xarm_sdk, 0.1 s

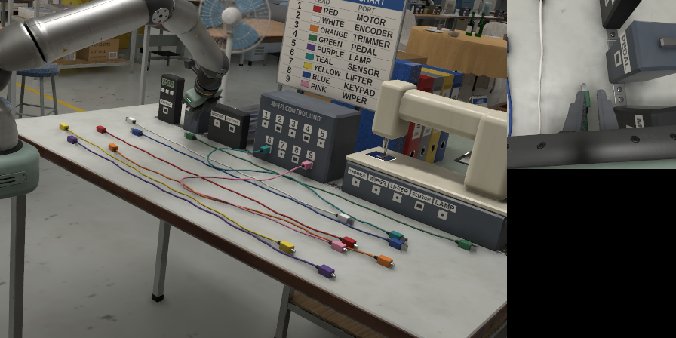R 737 71 870, 25 50 -83, 96 -2 27, 14. Base. Camera -611 -1223 1364, 75 58 -32, 64 -75 14
arm.set_servo_cartesian([737.5, 70.8, 870.5, 161.8, -28.9, 97.9])
arm.set_gripper_position(106)
base.move(0.0, 0.0, 0.0)

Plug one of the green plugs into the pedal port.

arm.set_servo_cartesian([738.4, 72.8, 862.1, 161.7, -28.7, 98.4])
